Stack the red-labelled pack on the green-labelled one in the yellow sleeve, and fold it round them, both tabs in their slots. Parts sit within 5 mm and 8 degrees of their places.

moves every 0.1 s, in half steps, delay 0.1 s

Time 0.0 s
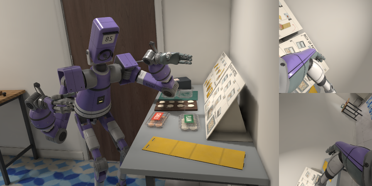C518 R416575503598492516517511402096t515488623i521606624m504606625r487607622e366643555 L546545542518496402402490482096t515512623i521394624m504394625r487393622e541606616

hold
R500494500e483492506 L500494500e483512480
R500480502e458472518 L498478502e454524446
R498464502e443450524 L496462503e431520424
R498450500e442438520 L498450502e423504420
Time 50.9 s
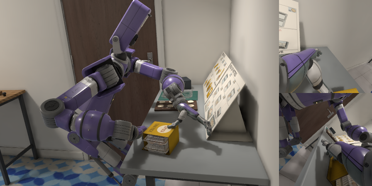C518 R494634488532593519527472592000t564596580i523580604m505584612r486578605e407578470 L542613472470570436408496539096t516537606i521371607m504370608r487369605e537580588

R483498506 L502508498t485496502
R479492507 L502504498e500500502
R476484505r501501500 L502502500
R474476501 L502500500
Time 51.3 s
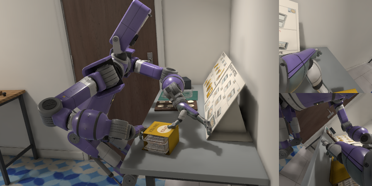C518 R490632489532593518528472592000t564596580i523580604m505584612r486577606e403577473 L542612471470570436408497539096t513536607i521371607m504370608r487369605e538579587

R475468495e477494521 L502496500
R475464491e481496521 L502490500t490497501
R476462489502502502500 L502482502t492498501
R476464485503504504500 L501474506t496499500
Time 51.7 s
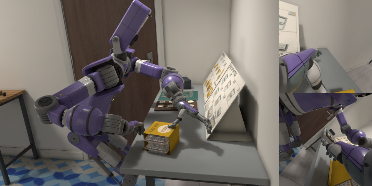C518 R485625488532593519528472592000t564596580i523580605m505584612r487578606e398575478 L542609471472571435408499539096t505534608i521371607m504370608r487369605e538578587

R475464481505508505500 L498468516
R473462481507510507500 L496462531500500498500t509502499
R473462481510512511500 L496460549502500498500t511502499e526476543
R473460477512514513500 L495458567t509502499e534456558
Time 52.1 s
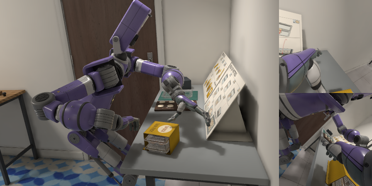C518 R479617484528594521536470588000t564596580i523580605m505584612r487578606e394572481 L541602477473571435408500538096t511535607i521371607m504370608r487369605e542575593

R475462477512516513500 L495458583504500497500e536444572
R474462475512518513500 L495458598506500499500e531450583
R477466477512518515500 L493462600506502499500e524464588
R479472479512516513500 L492466594506502499500e517472582
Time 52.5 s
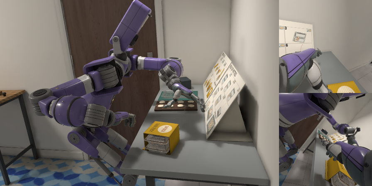C518 R474610480523594525548466581000t564596580i523580605m505584612r487578606e393569483 L540594494474573437407500538096t514536606i521371607m504370608r487369605e547567605

R486484488507510507500 L496480559t501500500e509482553
R495494495 L497492525
hold
hold
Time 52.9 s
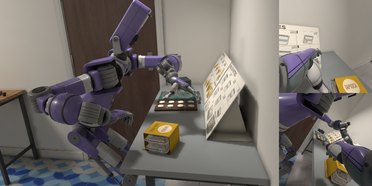C518 R472607478521594528554465577000t564596580i523580605m505584612r487578606e391567484 L539591504474574438408500538096t515536606i521371607m504370608r487369605e549563616

R500500500
hold
hold
hold
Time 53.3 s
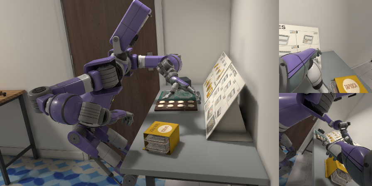C518 R472607478521594528554465577000t564596580i523580605m505584612r487578606e392567484 L539591504474575439408500539096t515536606i521371607m504370608r487369605e549563616

hold
hold
hold
hold
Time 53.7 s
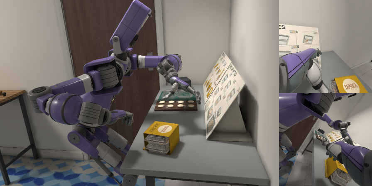C518 R472607478521594528554465577000t564596580i523580605m505584612r487578606e392567484 L539591504474575439408500539096t515536606i521371607m504370608r487369605e549563616

done
